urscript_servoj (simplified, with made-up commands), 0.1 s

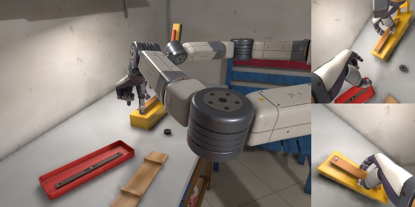R joints 86 7 -83 65 -127 74 -121, 703 27 92, 0 0 -100, 100 3 0, 35, tips 15 20 125, 24 69 125, 6 70 125, -9 40 59, -21 39 54. L joints 89 49 -80 89 79 -64 16, 650 227 143, 0 0 -100, -91 42 0, 47, tips 15 -5 125, 15 -91 126, 6 -44 74, -10 -40 66, -21 -39 59. Torso joints 584. Base. Camera 225 806 475, 46 -78 -41, -87 -50 -3
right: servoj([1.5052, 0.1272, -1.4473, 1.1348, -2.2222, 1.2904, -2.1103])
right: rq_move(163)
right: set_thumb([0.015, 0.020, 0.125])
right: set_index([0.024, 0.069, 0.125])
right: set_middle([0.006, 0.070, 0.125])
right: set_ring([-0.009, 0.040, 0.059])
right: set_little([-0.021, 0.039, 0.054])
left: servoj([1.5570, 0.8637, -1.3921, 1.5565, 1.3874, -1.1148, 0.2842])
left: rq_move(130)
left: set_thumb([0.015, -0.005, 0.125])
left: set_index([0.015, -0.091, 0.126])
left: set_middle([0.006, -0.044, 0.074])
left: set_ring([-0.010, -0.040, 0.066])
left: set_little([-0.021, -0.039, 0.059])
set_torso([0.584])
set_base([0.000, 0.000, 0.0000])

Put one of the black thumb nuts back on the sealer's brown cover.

right: servoj([1.5461, 0.1667, -1.4275, 1.1940, -2.1898, 1.3380, -2.1145])
right: rq_move(135)
right: set_thumb([0.015, 0.016, 0.124])
right: set_index([0.024, 0.076, 0.125])
right: set_middle([0.006, 0.077, 0.125])
right: set_ring([-0.009, 0.039, 0.062])
right: set_little([-0.021, 0.040, 0.058])
left: servoj([1.5576, 0.8631, -1.3924, 1.5577, 1.3864, -1.1156, 0.2860])
left: rq_move(163)
left: set_thumb([0.016, -0.017, 0.124])
left: set_index([0.016, -0.080, 0.126])
left: set_middle([0.006, -0.044, 0.073])
left: set_ring([-0.010, -0.040, 0.064])
left: set_little([-0.021, -0.039, 0.058])
